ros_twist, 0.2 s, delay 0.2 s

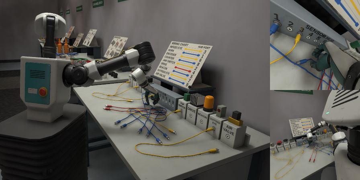R 442 -491 30, 0 1 -100, 39 -92 -1, 24, tips 15 27 124, 24 66 125, 6 66 125, -10 40 66, -22 39 59. Base. Camera -885 -673 522, 93 21 -29, 23 -97 3

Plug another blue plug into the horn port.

twist: {linear: {x: 0.001, y: 0.001, z: 0.099}, angular: {x: 0.00, y: 0.00, z: 0.00}}
gripper: {position: 0.024}
thumb: {thumb_x: 0.000, thumb_y: 0.000, thumb_z: 0.000}
index: {index_x: 0.000, index_y: 0.000, index_z: 0.000}
middle: {middle_x: 0.000, middle_y: 0.000, middle_z: 0.000}
ring: {ring_x: 0.000, ring_y: 0.000, ring_z: 0.000}
little: {little_x: 0.000, little_y: 0.000, little_z: 0.000}
cmd_vel: {linear: {x: 0.000, y: 0.000}, angular: {z: 0.00}}
